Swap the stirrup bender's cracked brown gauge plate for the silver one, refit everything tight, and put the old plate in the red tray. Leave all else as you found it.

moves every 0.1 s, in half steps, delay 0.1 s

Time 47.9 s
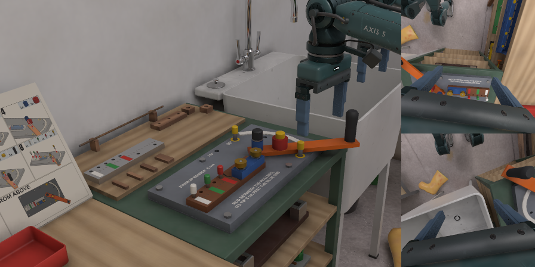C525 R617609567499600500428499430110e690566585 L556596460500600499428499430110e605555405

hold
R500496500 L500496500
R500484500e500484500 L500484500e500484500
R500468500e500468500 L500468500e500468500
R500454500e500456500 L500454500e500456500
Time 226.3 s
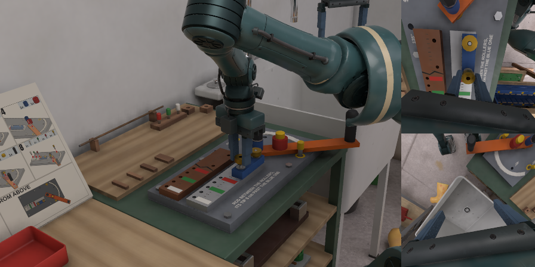C525 R596582576499600500404499474110e668539557 L518633492500600500567500426027e506536431

hold
L500504500
L500510500
L500512500501530499500
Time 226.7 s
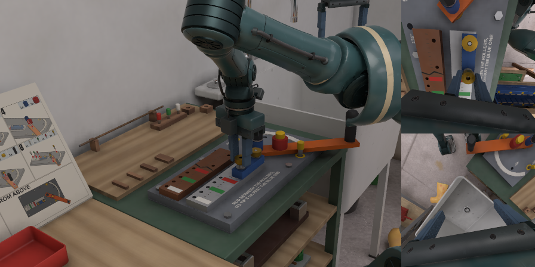C525 R596582576499600500404499474110e668539557 L518634492500600500567500426027e506536432

L500506500500576500500
L500502497501608501500
L500502497501618501500
L500502497501620501500
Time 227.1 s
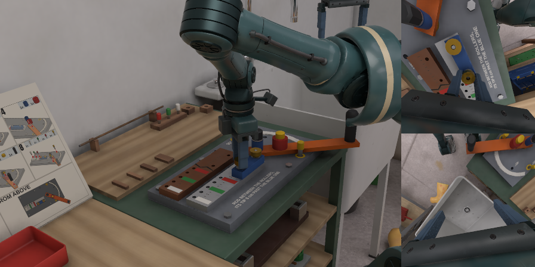C525 R596582576499600500404499474110e668539557 L518634492500600500516500401027e505538432

L500502497501620501500
L500502497501622501500
L500502497501622501500
L500502497500620500500
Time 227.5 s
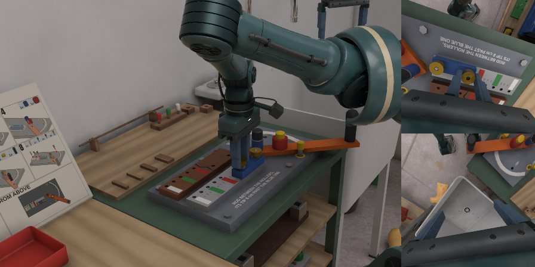C525 R596582577499600500404499474110e668539557 L518635493500600500435500424027e504539431

L500502497500622500500
L500502497501620501500
L500502497501622501500
L500502497501622501500
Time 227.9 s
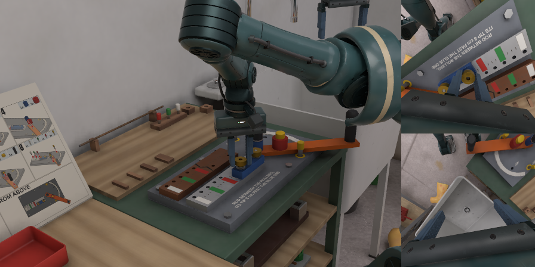C525 R596582576499600500404499474110e668539557 L518635493500600500400500500027e504540431

L499502496500622500500
L499502496501622501500
L499502496501620501500
L497502497501620501500
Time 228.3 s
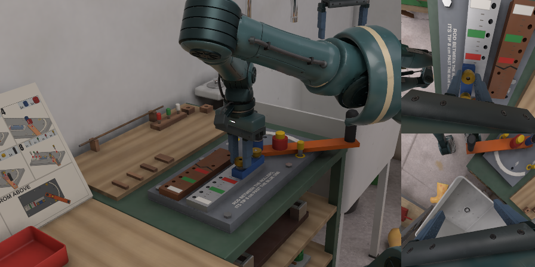C525 R596582577499600500404499474110e668539557 L519635493500600500437500577027e504540430

L499502499501620501500
L499502499501620501500
L499502499503620503500
L499502499504620501500
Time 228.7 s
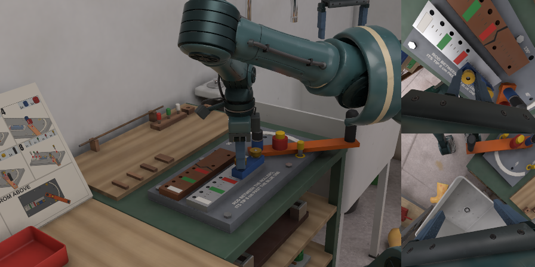C525 R596582576499600500404499474110e668539557 L519635492500600499518501598027e504541430

L499502499503620500500
L499502499503620500500
L499502499503622500500
L499502499503592500500
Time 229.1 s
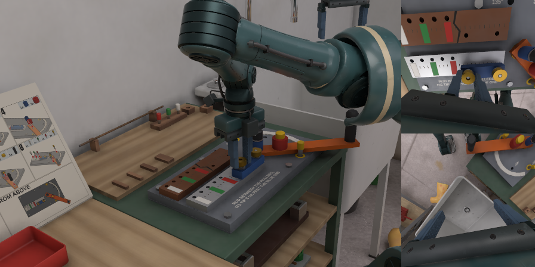C525 R596582576499600500404499474110e668539557 L518635492500600500587500549027e504541430

L499502499500542500510
L499502499500512500507
hold
L500500500501470499500
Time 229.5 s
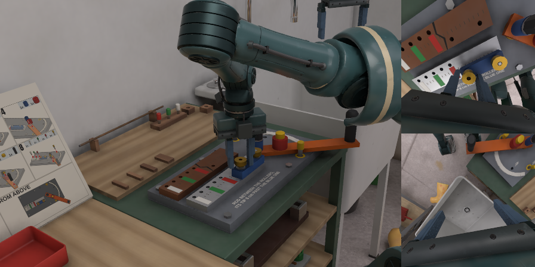C525 R595582576499600500404499474110e668539557 L518635492500600499598500521034e504542430

L500500500500422500500
L500498500500390500500
L501498501500382500500
L500500500499380499500
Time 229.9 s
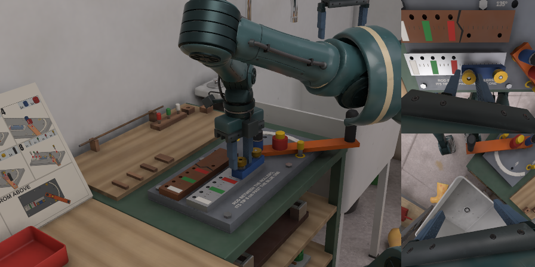C525 R595582576499600500404499474110e668539557 L518635492500600500570500571034e504541430

L500500500499380499500
L500500500499382499500
L500500500500380500500
L500500500500382500500
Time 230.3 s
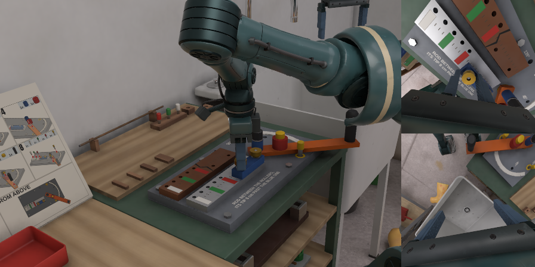C525 R596582576499600500404499474110e668539557 L518635492500600500491500600034e504540430

L500500500499380499500
L500500500499380499500
L500500500499380499500
L500500500499380499500
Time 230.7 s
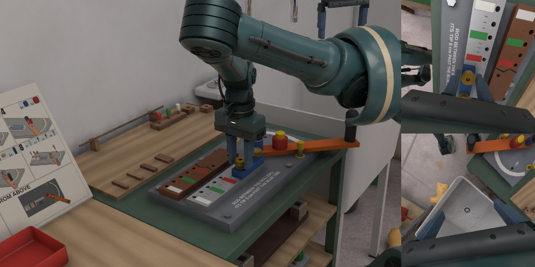C525 R596582576499600500404499474110e668539557 L518635492500600500418500557034e504539431

L500500500499380499500
L500500500499382499500
L500500500499382499500e499502499
L500500500499380499500
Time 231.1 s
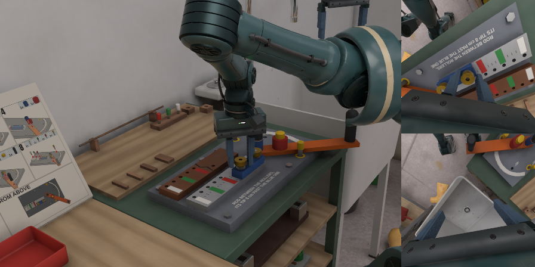C525 R596582576499600500404499474110e668539557 L518635492500600500404500473034e505539431

L500500500500382500500
L500500500500380500500
L501498501499380499500
L500500500499380499500
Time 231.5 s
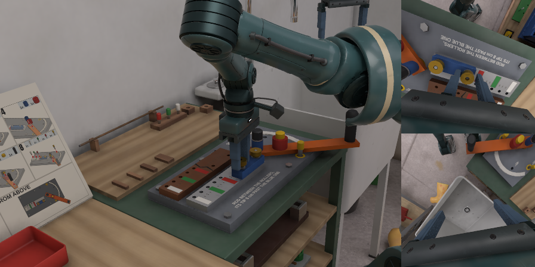C525 R596582576499600500404499474110e668539557 L518635492500600500459500409034e505538431

L500500500499382499500
L500500500499380499500
L500500500499380499500
L500500500500410500500
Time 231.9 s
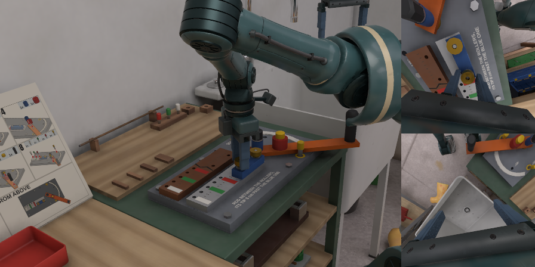C525 R596582576499600500404499474110e668539557 L518635492501600500543499410034e505538432

L500500500500458500466
hold
hold
hold
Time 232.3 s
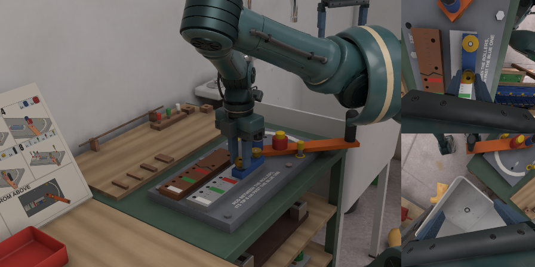C525 R595582576499600500404499474110e668539557 L518635492500600500568500426028e505537432

hold
hold
L501500499500548500500
L501500499501596501500
L501500499501618501500
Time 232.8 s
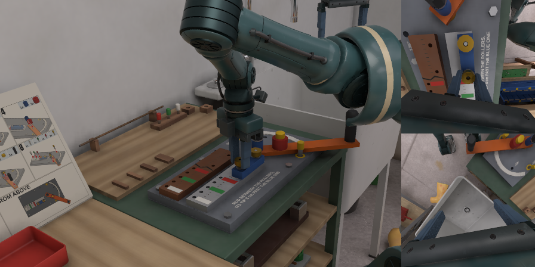C525 R595582576499600500404499474110e668539557 L518635492500600500550500413027e505537432

L501500499501622501500
L501500499501624501500
L501500499501622501500
L501500499501620501500
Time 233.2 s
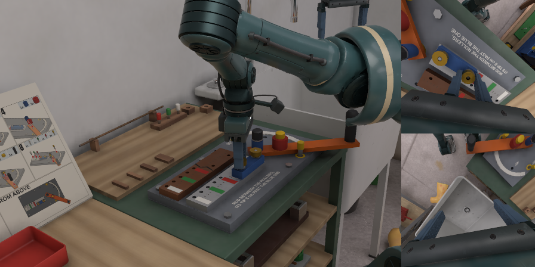C525 R596582577499600500404499474110e668539557 L518635493500600499465499406027e504538432

L500500497503620500500
L500500497503622500500
L500500497500622500500
L500500497500622500500
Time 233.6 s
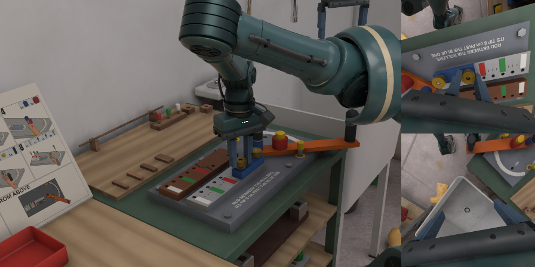C525 R596582577499600500404499474110e668539557 L518635493500600500406500466027e504539431

L500500497501622501500
L499500496501622501500
L499500496501622501500
L499500496500620503500
